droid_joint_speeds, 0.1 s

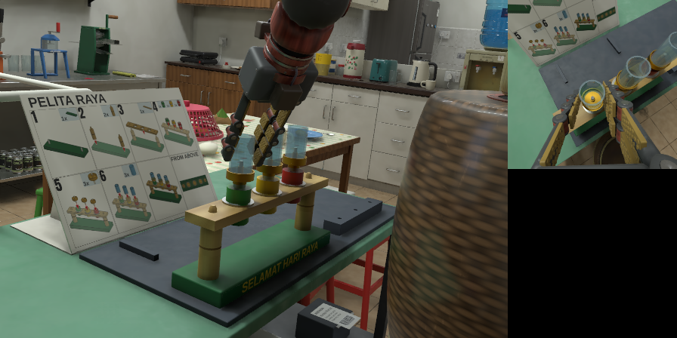R joints -26 -10 68 110 -115 28 -20, 453 71 235, 53 -22 -82, -39 -92 0, 37. Torso joints 423. Camera -76 680 410, 62 -75 -25, -75 -65 9

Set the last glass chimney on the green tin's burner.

[0.00, 0.01, 0.03, -0.03, -0.02, 0.00, 0.02, 0.75, 0.000]
